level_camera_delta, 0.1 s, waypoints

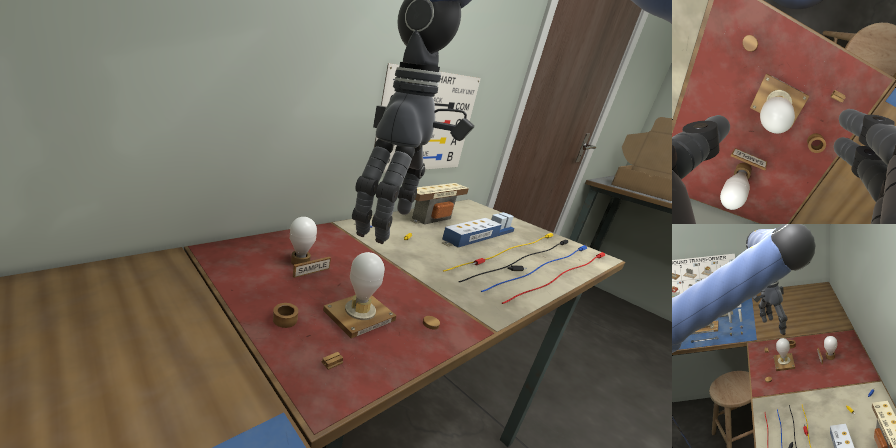R 109 193 521, 0 100 1, -51 1 -86, 104, tips 0 -64 176, 15 62 178, -15 62 178. Base. Camera 405, 5 39 92, 99 -12 0

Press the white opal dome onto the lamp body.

R502498498500499499499t500500500i500500500m500500500 B500500500
